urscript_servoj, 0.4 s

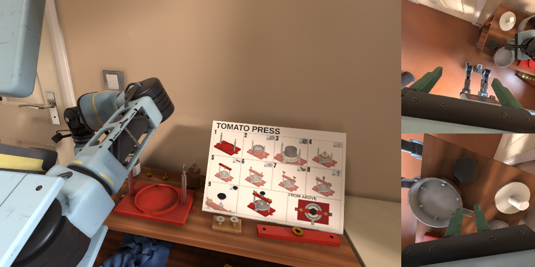R joints 150 14 -113 98 -66 71 138, 492 -26 68, -1 1 -100, 89 45 0, 26. L joints 163 40 -79 103 130 -115 75, 388 191 350, 0 0 -100, 0 -100 0, 110. Torso joints 280. Base. Camera -105 -489 484, 93 10 -36, 12 -99 4
servoj([2.6136, 0.2425, -1.9805, 1.7018, -1.1598, 1.2364, 2.4064]) # right
rq_move(195) # right
servoj([2.8515, 0.7044, -1.3786, 1.7921, 2.2713, -2.0109, 1.3063]) # left
rq_move(0) # left
set_torso([0.280])
set_base([0.000, 0.000, 0.0000])

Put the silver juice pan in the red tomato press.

servoj([2.6289, 0.2249, -1.9790, 1.7632, -1.1636, 1.2095, 2.5161]) # right
